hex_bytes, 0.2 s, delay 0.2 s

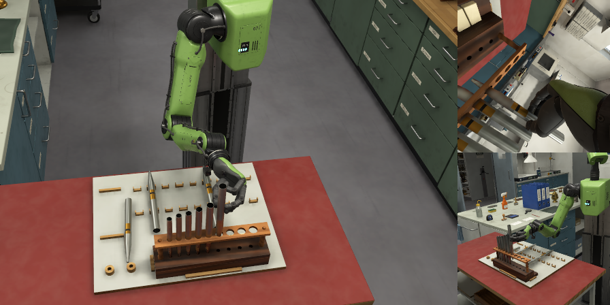R 48 1015 877, -33 1 -94, 94 1 -33, 14, tips 15 31 124, 24 60 125, 6 60 125, -9 37 63. Base. Camera 2167, 4 68 73, 100 -6 0

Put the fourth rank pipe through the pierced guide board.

89180B7F77E4801801FF7800800800800800800800800800800800800800800800
